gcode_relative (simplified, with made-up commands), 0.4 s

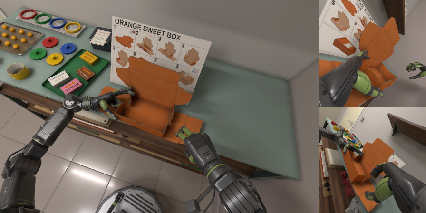R 466 -16 996, 26 34 -90, 53 73 43, 52, tips 15 13 124, 24 80 125, 6 80 125, -10 40 66, -21 39 59. L 494 277 912, -7 -99 -12, -98 9 -20, 96, tips 16 1 125, 28 -144 96, 18 -130 117, -10 -37 59, -21 -38 54. Base. Camera 299 24 1510, 43 18 -89, 49 -87 6

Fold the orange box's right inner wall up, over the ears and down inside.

T1 G91 G1 X7.5 Y71.1 Z25.1 A0.7 B0.3 C-14.9 S52.0
T2 G91 G1 X0.3 Y0.5 Z-0.3
